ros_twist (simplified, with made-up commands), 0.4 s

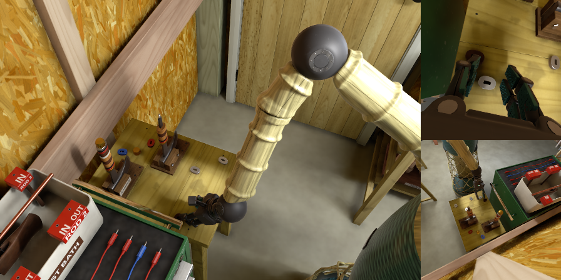R 667 160 37, 58 10 -81, 18 -98 1, 50. Camera 285 525 1215, 36 -43 -82, -76 -65 0

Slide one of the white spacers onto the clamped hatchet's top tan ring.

twist: {linear: {x: 0.000, y: 0.000, z: -0.012}, angular: {x: 0.00, y: 0.00, z: 0.00}}
gripper: {position: 0.050}
